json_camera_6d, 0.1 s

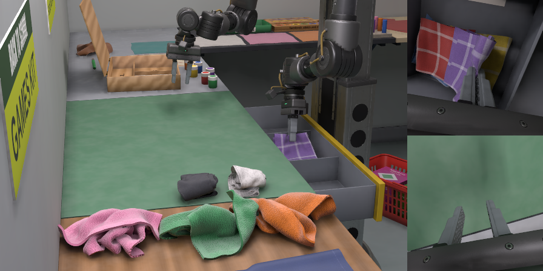R -79 -191 2149, -12 94 31, -98 -6 -21, 36. L 280 7 1989, -4 100 0, -18 0 98, 3. Base. Camera 1437, -1 -94 -34
{"right": {"position": [-0.079, -0.191, 2.149], "rotation": [0.176, 0.333, -0.926, -0.977, -0.059, -0.207], "gripper": 0.036}, "left": {"position": [0.280, 0.007, 1.989], "rotation": [-0.982, -0.043, -0.183, -0.183, -0.004, 0.983], "gripper": 0.003}, "base": [0.000, 0.000, 0.000]}

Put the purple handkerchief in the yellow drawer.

{"right": {"position": [-0.079, -0.191, 2.149], "rotation": [0.176, 0.332, -0.926, -0.977, -0.059, -0.207], "gripper": 0.036}, "left": {"position": [0.278, 0.014, 1.998], "rotation": [-0.981, -0.035, -0.191, -0.193, 0.050, 0.980], "gripper": 0.004}, "base": [0.000, 0.000, 0.000]}
